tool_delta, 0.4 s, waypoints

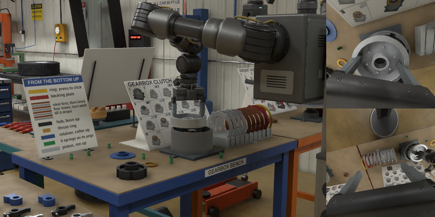R 367 -3 1868, 0 100 0, -71 0 -70, 110. L 96 313 1728, 0 100 0, 96 0 28, 99. Camera 1268, 0 16 99, 100 0 0

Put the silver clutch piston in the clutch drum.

R500500500500500500500 L501515499500500504511
